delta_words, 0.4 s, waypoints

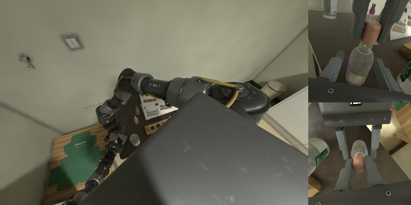R -256 764 258, 0 100 0, -99 0 13, 22. L -255 826 261, 29 22 93, 95 0 -30, 57. Base. Head -44 54. Camera 864, 0 81 58, 100 0 0

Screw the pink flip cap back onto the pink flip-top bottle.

R right 0 close 9 L right 0 close 29 B500500500 E501500
